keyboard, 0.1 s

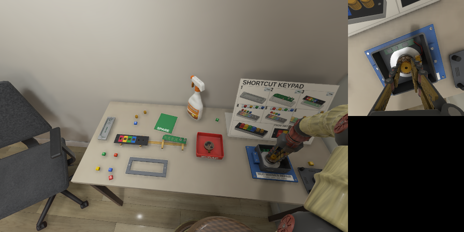R 555 811 384, 0 100 1, 92 0 -40, 28. Base. Camera 878, 0 77 64, 100 0 0

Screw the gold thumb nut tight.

> s1 q8 z14
